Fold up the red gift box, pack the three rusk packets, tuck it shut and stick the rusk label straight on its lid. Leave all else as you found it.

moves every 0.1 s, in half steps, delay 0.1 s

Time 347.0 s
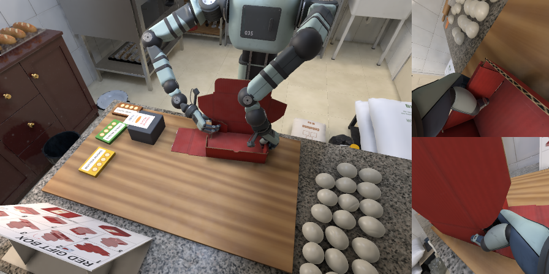C548 R509679421594533504499516401002t513532603i517546603m504548604r490547602e439620495 L555686395482596523403480511004t512467602i517451604m503450603r490450600e573585409

hold
Ri500480489m500489494r501494498
L504526500503498507500
hold
hold
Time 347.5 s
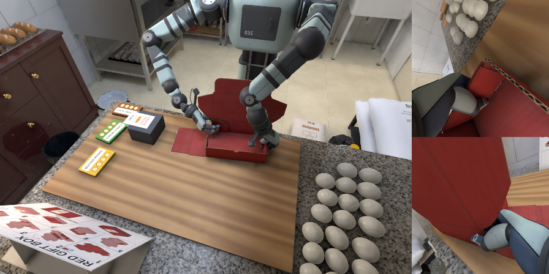C548 R509679421594533504499516401002t512532603i517546603m503548604r490547602e439620495 L555686395481595523403478511004t512466602i517451604m503449603r490450600e574585409

L503518501502498504500t505472484i500517492m501508497r500502500
L503510501501500502500t501490496i500506498m500503499r500501500
L501506502502500499500t500501500i499500500m500499500r500499500
L498502501499500498500i496499500
L497500503499500498500m500499500r500499500
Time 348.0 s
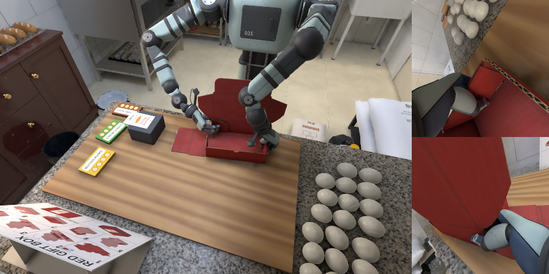C548 R509679421594533504499517401002t513532603i517546603m503548604r490547602e439620495 L555686395483596523403480511006t512468603i519450604m503449603r490449601e573585410

L497498503501500497500t500500499i499499500m500499500r500499500
L494500502500500496500t500502500i500498500m500497500r500497500
L493500503498502496500t500510501i500493500m500492501r500492500
L493500503498502496500t500514502i501488500m500487501r500489501
L494502502500502496500i501488500m501487501r500487501
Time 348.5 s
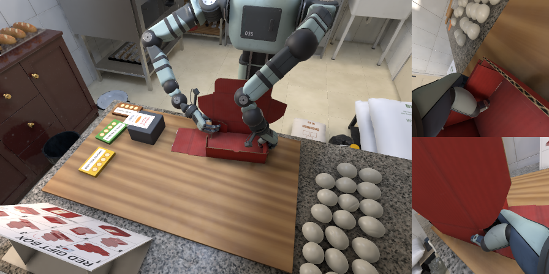C548 R509679421594533504499517401002t512532603i517546603m503548604r490547602e439619495 L554685395487597523402484512014t512471603i517445605m503444604r490444601e569586411

Li501492500m501494501r500493501
L501500502i500500501m501501500r499499500
Lt501501500i500504500m500504500r499503500
Lm500504500
Lr500502500
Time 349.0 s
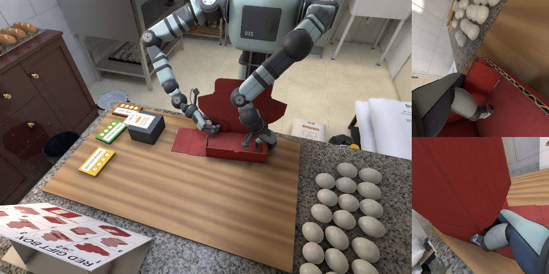C548 R509679421594533504499517401002t512532603i517546603m503548604r490547602e439619495 L553686395489597523402486513035t512483604i518436606m504435605r489435602e567587413

hold
L504500500
L506500500
hold
hold
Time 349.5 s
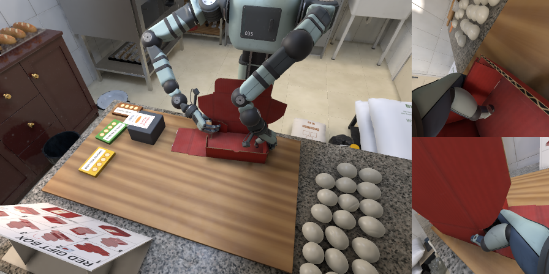C548 R509679421594533504499517401002t512532603i517546603m503548604r490547602e439619495 L554686395489597523402486513032t513483604i518438605m504438605r489437602e567587413

hold
Lt500498500i500503500m500503500r500503500
L504498500t500496500i500504500m500505500r500504500
Li500504500r500504500
L504498500t500496500i500504500m500505500r500504500
L504498500499498503500t500497500i500504500m500505500r500504500
L506498500500498506500t500497500i500504500m500505500r500504500
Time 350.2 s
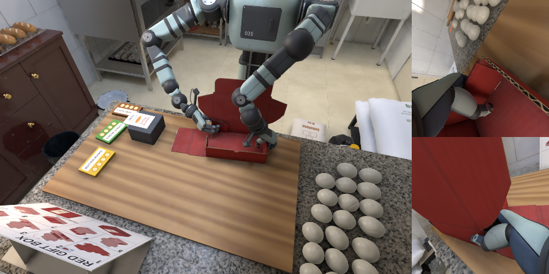C548 R509679421594533504499517401002t512532603i517546603m503548604r490547602e439619495 L554685395489597523402486512022t513479604i518443605m504444605r489443602e568587412

L507500501500498506500t500497500i500504500m500500499r500504500
Rt507537475m501488493r500494497 L507500501500500506500t500496500i500504500m500499499r500504500
L506500500502500506500i500505500m500498500r500504500
L506500500502498504500t500496500i500499500r500504500
L505500502500498504500t500496500r500504500
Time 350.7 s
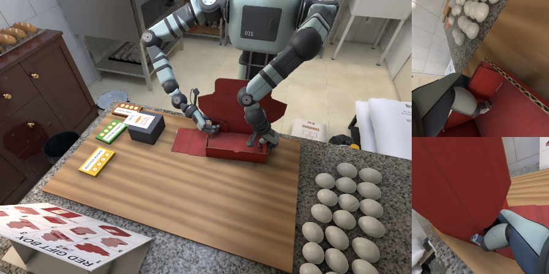C548 R509679421594533504499517401002t513532603i517546603m504548604r490547602e439619495 L555685395484596524403481511016t513474604i518448605m504444605r489448602e572585410

L505498502500500506500t500498500r500504500
Lt501486495i499511497m500505498r500502499
L506498500500498504500t503471485i499521492m500510496r501505498
Lt506462475i499527487m500513494r501507497
Lt506466478i499524488
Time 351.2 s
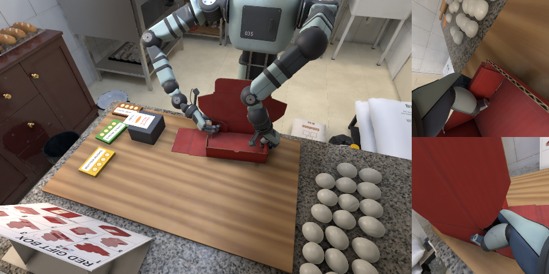C548 R509679421594533504499517401002t513532603i517546603m504548604r490547602e439619495 L556685395480595524403477510005t513467602i518450605m503449603r489449602e575584408

Lt506466478i499525488m501508497
Li499525487m501508497
L504500498t506466477
L504504498500500500500
L504508498501500497500
L504514498500500496500
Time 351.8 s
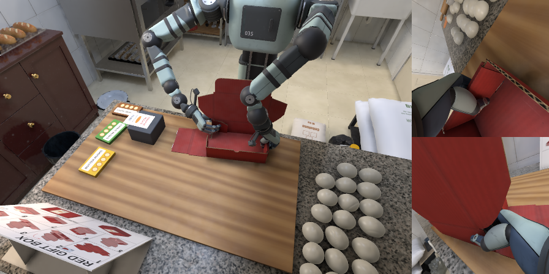C548 R509679421594533504499516401002t513532603i517546603m504548604r490547602e439619495 L556685395482596523403479511004t513467603i517451605m504450603r489450602e574585409

L502518499498500496500
hold
hold
L504520498502498506500
L504522498503498507500
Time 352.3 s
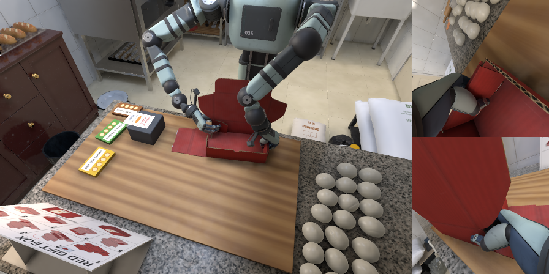C548 R509679421594533504499516401002t513532603i517546603m504548604r489547602e439620495 L556686395484596523402481511003t512467603i517452604m504451603r489451601e572586410

L504524500502498510500
L504526500503498512500
hold
hold
L504518500502498504500t505473485i499518492m500506498r501504499
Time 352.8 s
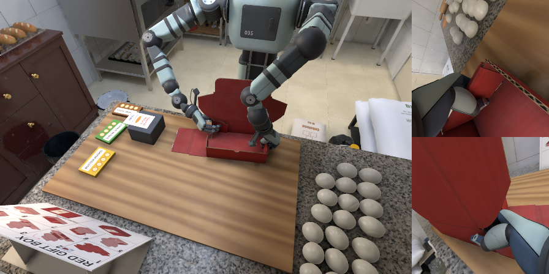C548 R509679421594533504499516401002t513532603i517546603m504548604r489547602e439620495 L556686395481595523403478511004t512467602i517451604m504450603r489451601e575585409

L502510499503498501500t501490496i500506498m500502499r500501500
L500506500502498499500t499500500i499500500m500499500r500499500
L497502499500500500500t499500500i496499500
L498500501499500498500t500500499i499499500m500499500r500499500
L496500502498500496500t500500499i499499500m500499500r500499500
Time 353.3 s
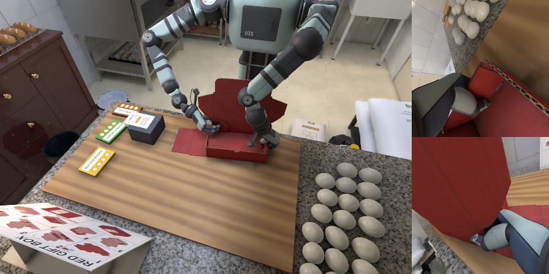C548 R509679421594533504499517401002t513532603i517546603m504548604r490547601e439620495 L556685395484596523402481511008t512470603i517449605m504449603r489449602e573585410

L494500502500502496500t501502500i500498500m500497500r500497500
L494500502500502496500t501509501i500493500m500491501r500493500
L493500503t501513502i500488500m500486502r501491500
L493502503498500496500i500488499m500487501r500489500
Li500493500m500494501r500494500
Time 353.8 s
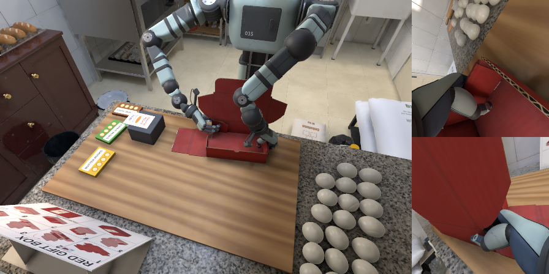C548 R509679421594533504499517401002t513532603i517546603m504548604r489547601e439619495 L554686395488597523402485512027t513479604i517440605m504438605r490441602e569586412

Li500499500m500501500r500498500
Li500502500
Lt500501500i500503500m500504500
Lt500498500i500501500m500501500r500501500
L503498501t500496500i500503500m500503500r500505500
L503496501i500504500m500504500
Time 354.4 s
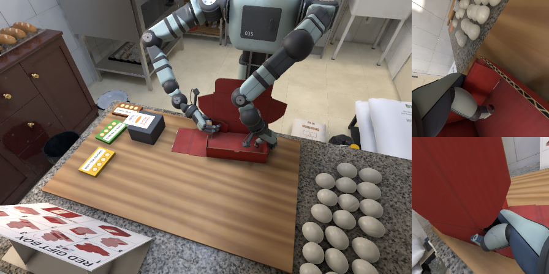C548 R509679421594533504499517401002t513532603i517546603m504548604r489547601e439619495 L554686395489597522402486512032t513482604i517438605m504437605r490438602e567587413

L504496500t500496500r500505500
L504498500501500502500t500497500i501504500m500504500r500505500
L504500500502500504500t500497500i501504500m500504500r500505500
L507500501500500504500t500497500m500504500r499500500
L507500501500500506500t500497500i500504500m500504500r500499500
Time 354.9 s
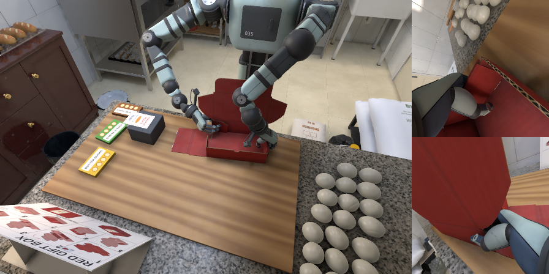C548 R509679421594533504499517401002t513532603i517546603m504548604r489547601e439619495 L554685395488597523402485512021t513477604i518443605m504443605r490444602e569586411

L507500501502498506500t500497500i500504500m500504500
Rt505537476r501495498 L506500500502498506500t500497500m500499500
L504500500500500506500t500497500i500504500
L504498500500500504500t500497500i500499500
L504498500500498504500t500497500
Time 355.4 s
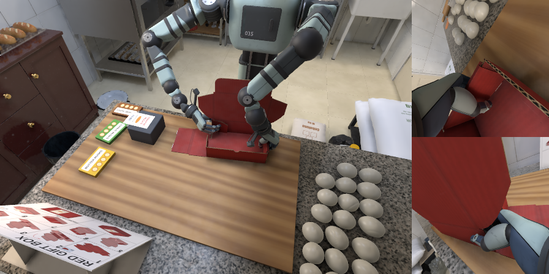C548 R509679421594533504499517401002t513532603i517546603m504548604r490547601e439619495 L555685395483596524403480511015t513474604i518447605m504445605r490443602e573585409

L504498500500498504500t499497500
L506498500502498504500t499499500
L504500500502500504500t501486495i499509498m500504499r500502499
L504500500t504471485i499519493m500509497r500505499
Lt507462474i499525488m500513495r500507498
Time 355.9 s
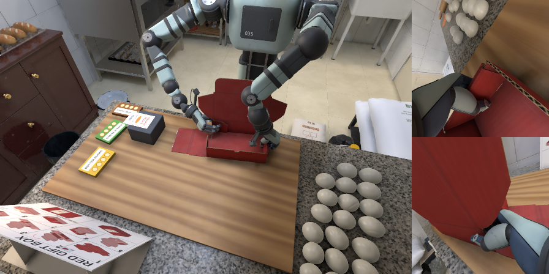C548 R509679421594533504499517401002t513532603i517546603m504548604r490547601e439619495 L555685395479595524403477510011t512470604i518447605m504444605r490443602e576584408

Lt506466477
Lt504473484i499519492m500508497r500503499
L508498499t501490496i500506498m500502499r500499500
Lt500501500i500499500m500499500r500498501
Lm500498500r500497501
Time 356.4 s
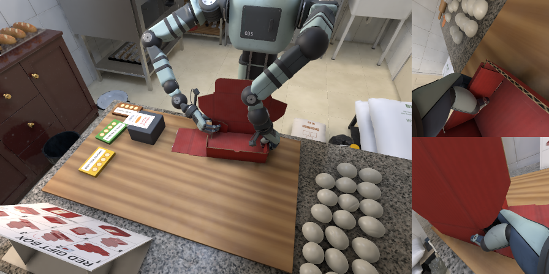C548 R509679421594533504499517401002t513532603i517546603m504548604r490547601e439619495 L556685395480595524403477510005t513466603i521449605m503448604r489448601e576584408

L510498498t500501500i499499500r500497500
L508490499i500499500m500498500r500497500
L509476501t500501499i500497500m500496500r500496500
L505446502t500507500i500494501m500494501r500494500
L506420504t500509500
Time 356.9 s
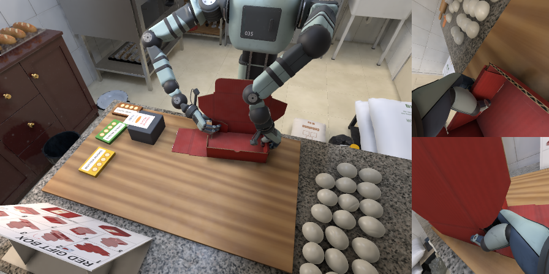C548 R510679421594533505499517401002t513532603i517546603m504548604r490547601e439619495 L557681395479595524403476510014t513472604i518446605m503444604r489443602e578579408

L510428504t500510501i500496500r500498500e510436509
L514452503t500506501
L517478499r500501501
L521496498
L516508498
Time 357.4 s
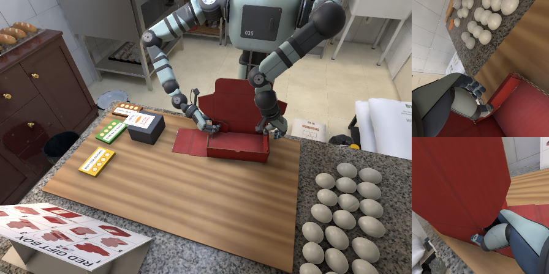C548 R510679421594533505499517401002t513532603i517546603m504548604r490547601e439619495 L559668395479595524403476510028t512481604i518441605m503440605r489440602e582568409

L508514499
L503516501
L501514502
L501512502
L503514501
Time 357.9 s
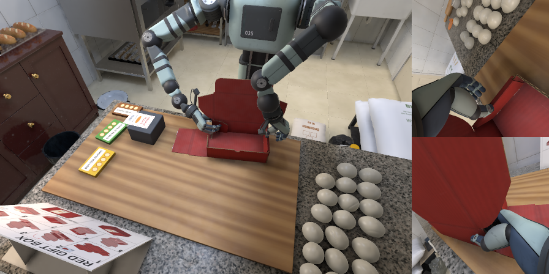C548 R510679421594533505499517401002t513532603i517546603m504548604r490547601e439619495 L561671395479595524403476510029t511482604i518441605m503440605r489440602e582570408

Lt502498500
Lt502495500
Lt503494500
Lt503493499
L504500500t503492499
L503492501t503491499
L501482502t503491499
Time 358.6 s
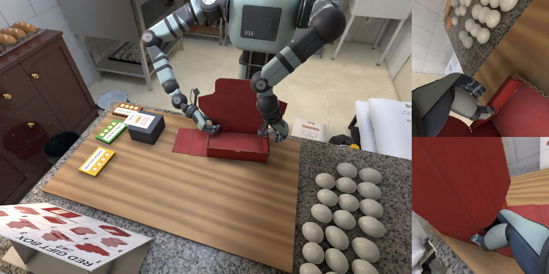C548 R510679421594533505499517401002t513532603i517546603m504548604r490547601e439619495 L560672395479595524404476510032t512485605i518441605m503440605r489440602e582571408

L504482500t503491499
L509490501
L511496500t499501500
L509500501t498504500
L506508500t498505500
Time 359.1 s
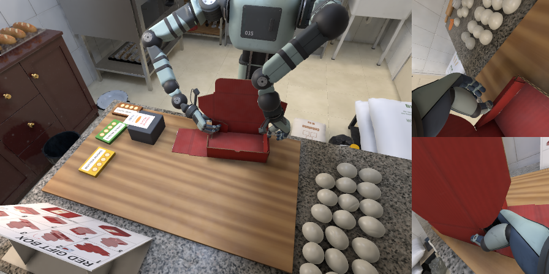C548 R510679421594533505499517401002t513532603i517546603m504548604r490547601e439619495 L562669395479595524403476510023t515476604i518441605m503440605r489440602e583569408

L504514500
L503514501
L502516504t500501501
L500520504
L500524504t502501501
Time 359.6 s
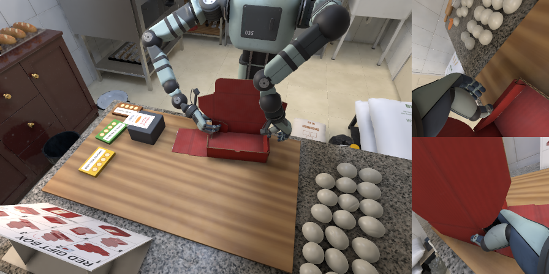C548 R510679421594533504499517401002t513532603i517546603m504548604r490547601e439619495 L562670394478595523404475510028t511481603i518441605m503440605r489440602e584570407

Lt503500501
Lt504500502
Lt505499502
Lt506499502
L497520508
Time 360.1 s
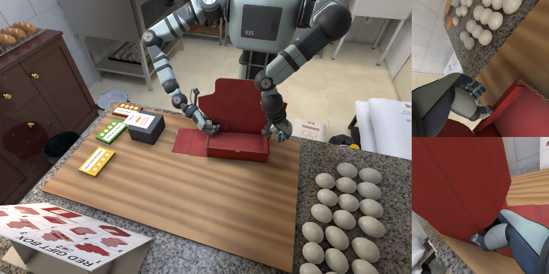C548 R509679421594533504499517401002t513532603i517546603m504548604r490547601e439619495 L563670394477595523404474510029t509482604i518441605m503440605r489440602e585570407

L495510509t507498501
L495500509t507498501
L496494506t507499501
L497492503
L487494505
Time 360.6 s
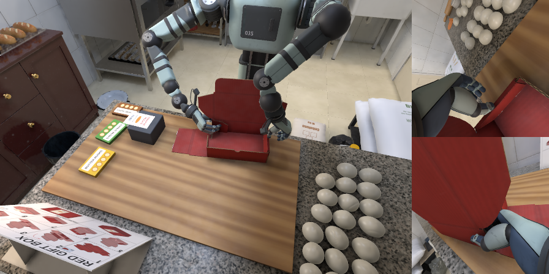C548 R509679421594533505499517401002t513532603i517546603m504548604r490547601e439619495 L562669395478595524404475510026t516480605i518441605m503440605r489440602e584569408

L479496507t498501499
L478504505t496501499
L483514501t495501499
L490536498
L497558497
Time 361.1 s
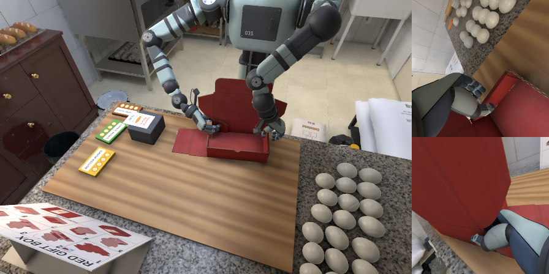C548 R509679421594533505499517401002t513532603i517546603m504548604r490547601e439619495 L557672395479595524403476510028t513481605i518441605m503440605r489440602e578572409

Rt506537476i500480488 L501560497
L502546499
L503526501
hold
hold
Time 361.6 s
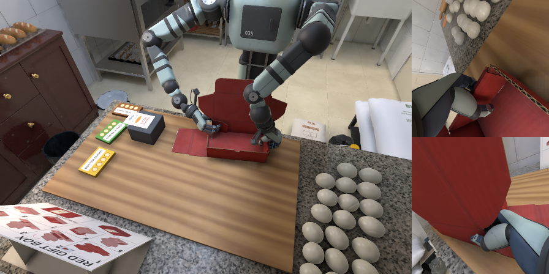C548 R510679421594533505499517401002t513532603i516545603m504548604r490547601e439619495 L557683395479595524403476510028t513481605i518441605m503440605r489440602e576580408

hold
Lt500496500i500502501m500503501r500504500
L500502500499500498500t500494500i500504501m500504501r500506500
Li500504500m500505500
L501504502t500495500i500507500m500506500r500506500
L503504501t500495500i500507500m500506500r500506500
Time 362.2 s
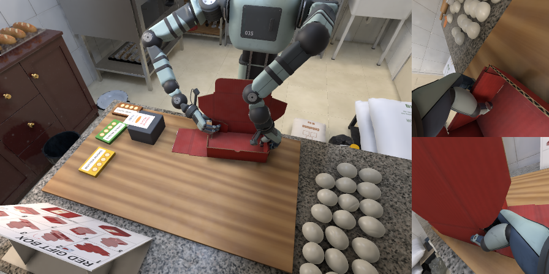C548 R510679421594533505499517401002t513532603i516545603m504548604r490547601e439619495 L556683395480595524403477510019t513476605i518444606m503444606r489445602e575581409

L503506501499500498500t500495500i500506500m500505500r500506500
L501506502t500495500i500507500m500506500r500506500
L501506502t500495500m500506500r500506500
L501508502500500500500t501492498i499506498m500503499r500502499
L501512502t503475489i499515493m500506496r501505498
